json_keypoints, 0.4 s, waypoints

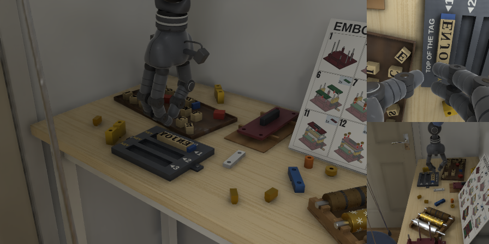R 603 -93 64, 2 9 -100, -92 40 1, 11, tips 0 -18 177, 15 16 178, -15 16 178. Base. Camera -155 -378 423, 86 28 -43, 31 -95 -2
{"arm": {"points": [600.5, -103.3, 183.6, 617.4, -99.1, 63.9, 589.0, -86.7, 64.3], "thumb": [0.0, -17.5, 176.6], "index": [15.2, 15.9, 178.2], "middle": [-15.2, 15.8, 177.8]}, "base": [0.0, 0.0, 0.000]}

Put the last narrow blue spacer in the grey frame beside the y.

{"arm": {"points": [644.1, -107.0, 185.6, 661.5, -94.7, 66.4, 632.0, -105.3, 65.2], "thumb": [0.0, -17.9, 176.4], "index": [15.2, 15.2, 177.9], "middle": [-15.2, 16.4, 177.6]}, "base": [-0.2, 0.1, 0.000]}
